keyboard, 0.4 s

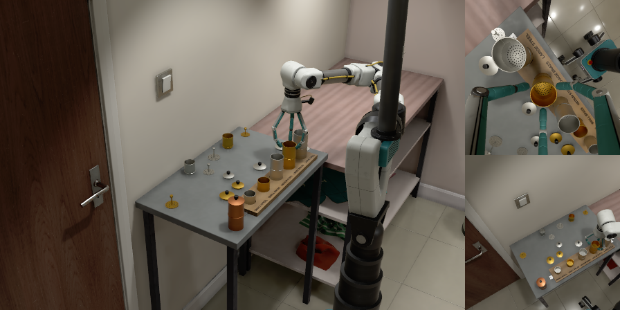R 226 1103 1968, 0 100 -2, -18 -2 -98, 60, tips 0 -36 198, 32 19 199, -31 19 199. Base. Camera 1223, 0 51 86, 100 0 0

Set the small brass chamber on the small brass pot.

> a57 r13 w42 i1 j1 z17 thumb 0 -3 1 index 3 2 1 middle -3 1 0
